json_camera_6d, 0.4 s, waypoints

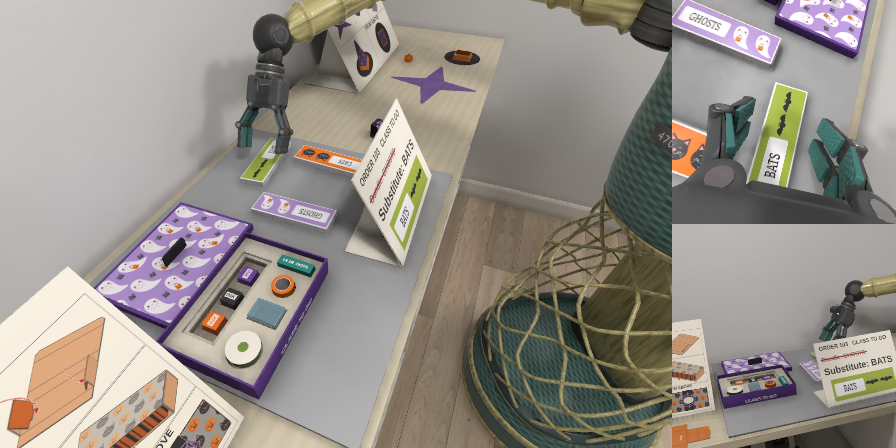R -168 -182 877, -15 95 27, -96 -21 21, 80. Base. Camera 561, -2 -70 -71
{"arm": {"position": [-0.168, -0.182, 0.877], "rotation": [-0.255, 0.225, -0.940, -0.956, -0.205, 0.210], "gripper": 0.080}, "base": [0.000, 0.000, 0.000]}

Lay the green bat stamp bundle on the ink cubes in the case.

{"arm": {"position": [-0.169, -0.167, 0.894], "rotation": [-0.256, 0.216, -0.942, -0.956, -0.202, 0.213], "gripper": 0.066}, "base": [0.000, 0.000, 0.000]}
